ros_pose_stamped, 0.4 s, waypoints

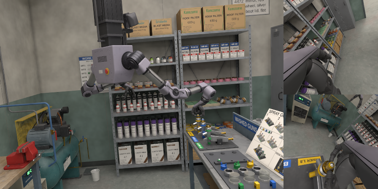R 526 -348 139, 2 -3 -100, -12 99 -3, 13, tips 15 27 108, 23 65 109, 5 43 74, -11 40 66, -27 38 60. L 401 362 283, 0 0 -100, -100 0 0, 96, tips 15 12 123, 26 -105 124, 5 -106 125, -16 -106 122, -40 -102 103. Base. Camera -949 -1427 583, 64 76 -13, 76 -65 -8
right_pose: {position: {x: 0.5256, y: -0.3477, z: 0.1395}, orientation: {x: -0.058, y: 0.998, z: -0.017, w: 0.008}}
right_gripper: {position: 0.0128}
right_thumb: {thumb_x: 0.0151, thumb_y: 0.0265, thumb_z: 0.1084}
right_index: {index_x: 0.0226, index_y: 0.0654, index_z: 0.1092}
right_middle: {middle_x: 0.0050, middle_y: 0.0433, middle_z: 0.0739}
right_ring: {ring_x: -0.0113, ring_y: 0.0403, ring_z: 0.0660}
right_little: {little_x: -0.0270, little_y: 0.0375, little_z: 0.0595}
left_pose: {position: {x: 0.4008, y: 0.3621, z: 0.2827}, orientation: {x: -0.707, y: 0.707, z: 0.000, w: 0.001}}
left_gripper: {position: 0.0960}
left_thumb: {thumb_x: 0.0150, thumb_y: 0.0120, thumb_z: 0.1231}
left_index: {index_x: 0.0259, index_y: -0.1054, index_z: 0.1244}
left_middle: {middle_x: 0.0050, middle_y: -0.1062, middle_z: 0.1253}
left_ring: {ring_x: -0.0161, ring_y: -0.1063, ring_z: 0.1217}
left_little: {little_x: -0.0397, little_y: -0.1020, little_z: 0.1032}
base: {forward: 0.0000, left: 0.0000, turn_left: 0.000}

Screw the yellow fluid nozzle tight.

right_pose: {position: {x: 0.5239, y: -0.3449, z: 0.1420}, orientation: {x: -0.190, y: 0.982, z: -0.011, w: -0.001}}
right_gripper: {position: 0.0127}
right_thumb: {thumb_x: 0.0142, thumb_y: 0.0260, thumb_z: 0.1075}
right_index: {index_x: 0.0225, index_y: 0.0653, index_z: 0.1092}
right_middle: {middle_x: 0.0050, middle_y: 0.0435, middle_z: 0.0736}
right_ring: {ring_x: -0.0116, ring_y: 0.0408, ring_z: 0.0656}
right_little: {little_x: -0.0271, little_y: 0.0376, little_z: 0.0595}
left_pose: {position: {x: 0.4007, y: 0.3622, z: 0.2827}, orientation: {x: -0.707, y: 0.707, z: 0.000, w: 0.000}}
base: {forward: -0.0002, left: -0.0004, turn_left: 0.000}
